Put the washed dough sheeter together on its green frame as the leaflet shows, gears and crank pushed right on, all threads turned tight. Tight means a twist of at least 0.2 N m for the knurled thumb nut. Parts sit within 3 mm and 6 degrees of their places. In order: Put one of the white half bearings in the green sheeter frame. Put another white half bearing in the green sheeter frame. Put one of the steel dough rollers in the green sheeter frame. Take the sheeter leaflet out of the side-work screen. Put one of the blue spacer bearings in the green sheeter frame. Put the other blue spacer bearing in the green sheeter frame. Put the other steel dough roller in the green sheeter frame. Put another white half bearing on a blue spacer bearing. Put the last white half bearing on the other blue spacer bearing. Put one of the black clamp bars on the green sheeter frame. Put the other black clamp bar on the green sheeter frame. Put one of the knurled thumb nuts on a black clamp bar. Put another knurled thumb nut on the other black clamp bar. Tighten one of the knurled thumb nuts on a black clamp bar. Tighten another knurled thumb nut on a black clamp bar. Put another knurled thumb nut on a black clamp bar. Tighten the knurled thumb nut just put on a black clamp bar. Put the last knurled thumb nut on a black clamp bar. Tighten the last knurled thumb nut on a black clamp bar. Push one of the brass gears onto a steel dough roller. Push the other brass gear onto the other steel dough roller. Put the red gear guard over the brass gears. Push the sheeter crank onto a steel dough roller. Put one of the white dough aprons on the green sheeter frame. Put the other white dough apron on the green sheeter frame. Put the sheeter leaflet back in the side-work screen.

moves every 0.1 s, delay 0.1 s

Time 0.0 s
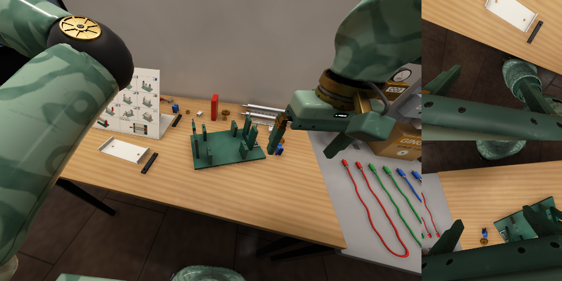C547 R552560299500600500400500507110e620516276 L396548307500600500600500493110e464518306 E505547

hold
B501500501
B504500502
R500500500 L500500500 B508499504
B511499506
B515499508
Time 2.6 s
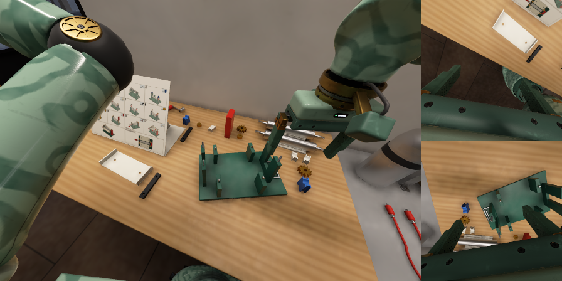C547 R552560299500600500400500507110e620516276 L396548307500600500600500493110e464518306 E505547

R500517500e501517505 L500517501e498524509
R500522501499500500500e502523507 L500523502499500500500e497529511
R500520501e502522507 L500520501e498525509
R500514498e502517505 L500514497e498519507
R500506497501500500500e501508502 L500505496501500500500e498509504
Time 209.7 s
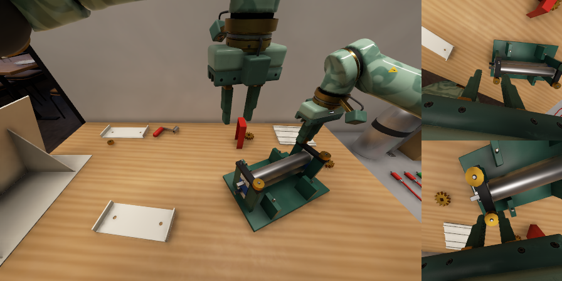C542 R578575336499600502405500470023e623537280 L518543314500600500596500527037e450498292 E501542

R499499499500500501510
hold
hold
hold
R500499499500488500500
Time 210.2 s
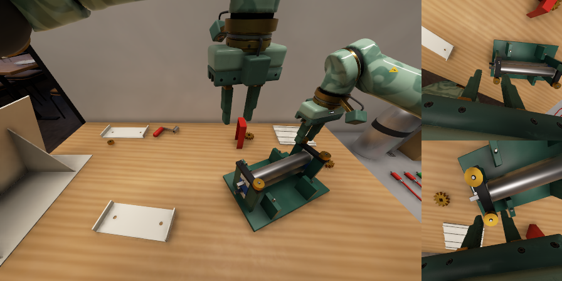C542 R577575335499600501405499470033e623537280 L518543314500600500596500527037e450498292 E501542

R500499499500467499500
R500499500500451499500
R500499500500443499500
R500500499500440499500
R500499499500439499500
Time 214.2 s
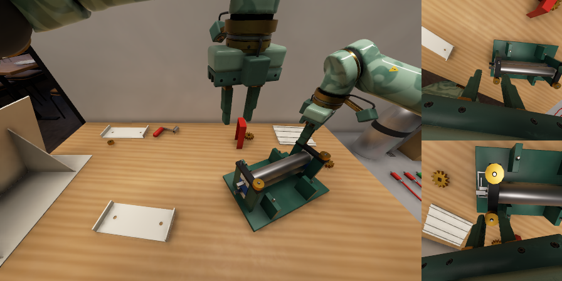C542 R578576336500600502417501444024e623536280 L518543314500600500596500527037e450498292 E501542

R499499499500521501500
hold
hold
R499499499500500501510
hold
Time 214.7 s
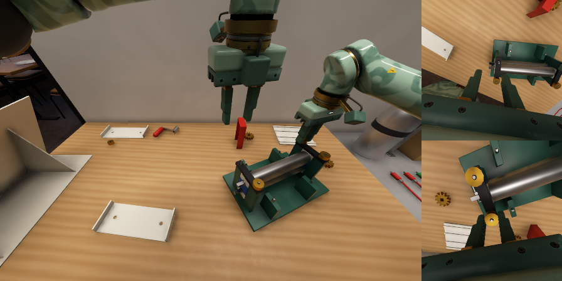C542 R578576336500600501405500470023e623537281 L518543314500600500596500527037e450498292 E501542

hold
hold
R500499500500496500500
R500499499500481500500
R500499499500464500500
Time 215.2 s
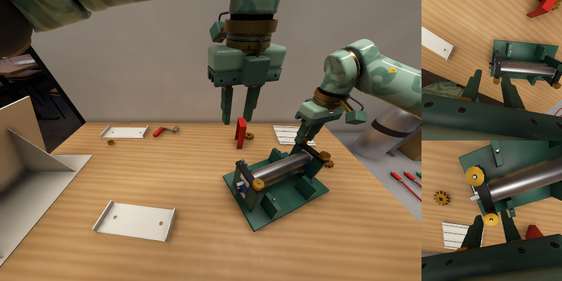C542 R577576336499600501407499464033e623537281 L518543314500600500596500527037e450498292 E501542

R500499499500450499500
R500500500500442499500
R500499500501439499500
R500499499501439499500
R500499499500440499500
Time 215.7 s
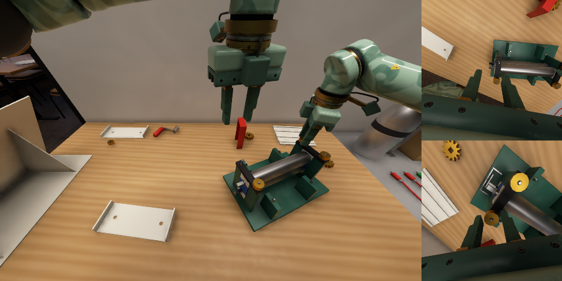C542 R578576336499600502477502403033e624534280 L518543314500600500596500527037e450498292 E501542

R500499500500440499500
R500499500500439499500
R500500499500439499500
R500499499500439499500
R500499499500439499500
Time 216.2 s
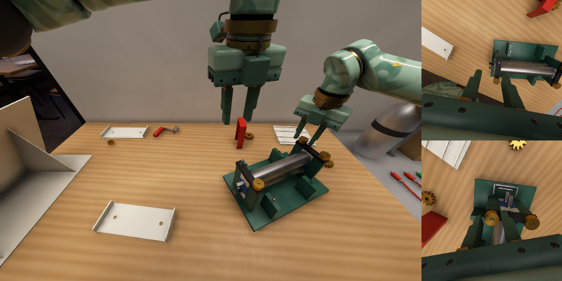C542 R578576336499600501577502437033e624530279 L518543314500600500596500527037e450498292 E501542

R500499500501439499500
R500499499500439499500
R500499499500440499500
R499499500500439500500
R499500500500439499500
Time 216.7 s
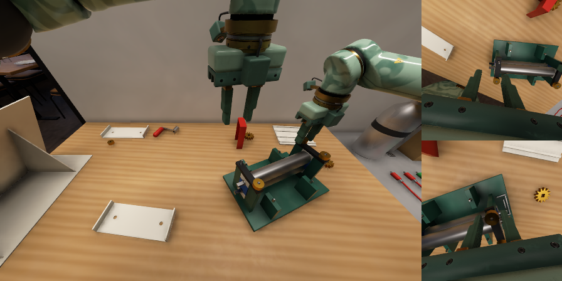C542 R578575336499600502591500542033e623526278 L518543314500600500596500527037e450498292 E501542

R500500499500439499500
R500499499500439499500e500490497
R500499499500441499500
R500499500500446499500
R500499500500454500483
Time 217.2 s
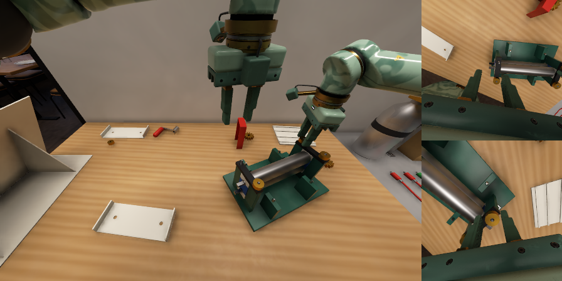C542 R577576336499600501503499600033e623522278 L518543314500600500596500527037e450498292 E501542

R500499499500472500500
R500499499
hold
R500499499500503500500
R500499499500518500490
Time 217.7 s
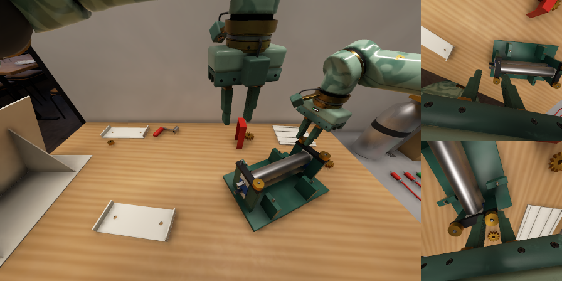C542 R577576336499600501470498595024e623521277 L518543314500600500596500527037e450498292 E501542

R500499499500535501500
R500499499500549501500
R500499499500557501500
R500499499500560501500
R500499499500561501500
